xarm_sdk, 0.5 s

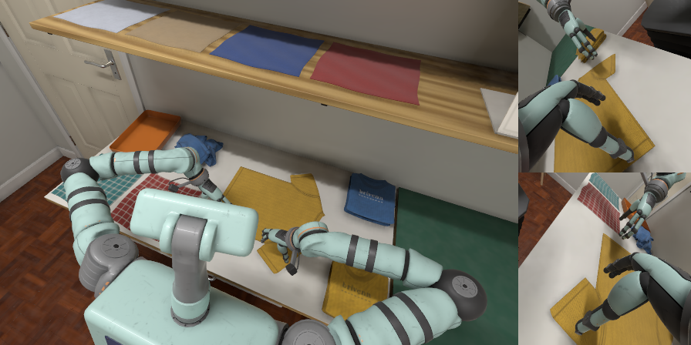R 372 -84 892, 0 0 -100, 38 93 0, 81, tips 13 -8 104, 18 86 105, 3 87 105. L 435 156 891, 0 0 -100, 0 100 0, 81, tips 13 8 104, 18 -86 105, 3 -87 105. Base. Camera -2 -145 1641, 64 22 -74, 38 -92 5
right.set_servo_cartesian([371.8, -83.8, 892.3, -179.9, 0.0, 157.7])
right.set_gripper_position(850)
right.move_thumb(12.8, -8.0, 104.0)
right.move_index(17.7, 86.1, 105.1)
right.move_middle(3.4, 87.2, 105.2)
left.set_servo_cartesian([434.9, 156.1, 891.5, -179.9, -0.1, 180.0])
left.set_gripper_position(850)
left.move_thumb(12.8, 7.9, 104.0)
left.move_index(17.7, -86.0, 105.1)
left.move_middle(3.5, -87.1, 105.2)
base.move(0.0, 0.0, 0.0)

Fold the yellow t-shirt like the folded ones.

right.set_servo_cartesian([373.0, -79.7, 851.0, -179.8, -0.2, 155.8])
right.set_gripper_position(492)
right.move_thumb(13.4, 15.4, 103.6)
right.move_index(17.7, 66.6, 105.1)
right.move_middle(3.5, 70.8, 104.8)
left.set_servo_cartesian([435.5, 157.3, 850.8, -180.0, -0.1, 180.0])
left.set_gripper_position(490)
left.move_thumb(13.4, -15.5, 103.7)
left.move_index(17.7, -66.6, 105.1)
left.move_middle(3.5, -70.6, 104.8)
base.move(0.1, 0.2, 0.0)
